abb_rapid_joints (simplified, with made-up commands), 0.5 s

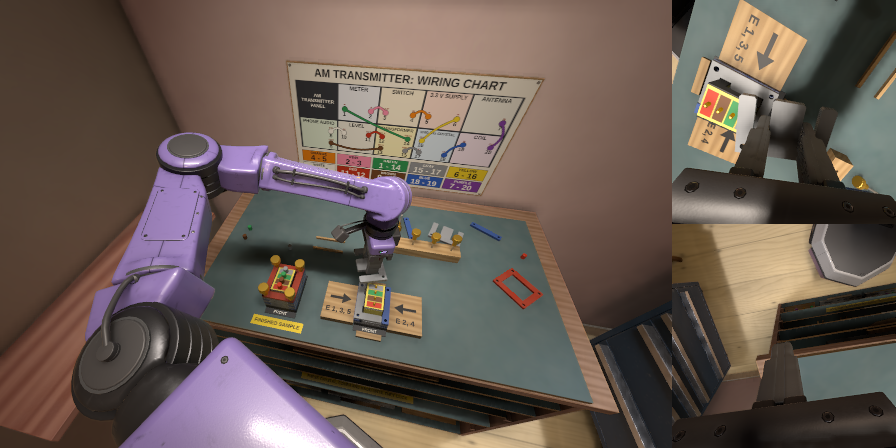R joints 153 90 35 131 -44 -119 57, 371 -340 201, 0 0 -100, -42 91 0, 0. L joints 102 50 71 112 -56 -98 42, 457 189 125, -3 4 -100, 74 67 0, 31. Torso joints 764. Base. Head 36 48. Camera 115 46 664, 54 39 -74, 58 -81 0
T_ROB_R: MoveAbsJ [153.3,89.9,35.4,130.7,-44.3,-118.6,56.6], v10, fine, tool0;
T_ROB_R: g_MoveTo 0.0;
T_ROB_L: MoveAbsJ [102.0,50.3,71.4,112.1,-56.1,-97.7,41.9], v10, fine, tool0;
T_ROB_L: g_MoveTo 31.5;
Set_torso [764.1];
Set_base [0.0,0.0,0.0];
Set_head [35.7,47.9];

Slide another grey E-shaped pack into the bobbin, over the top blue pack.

T_ROB_R: MoveAbsJ [153.4,89.6,35.6,130.7,-43.8,-118.8,56.9], v10, fine, tool0;
T_ROB_R: g_MoveTo 0.3;
T_ROB_L: MoveAbsJ [96.8,33.1,73.2,109.6,-60.3,-94.2,38.2], v300, fine, tool0;
T_ROB_L: g_MoveTo 0.0;
Set_torso [762.0];
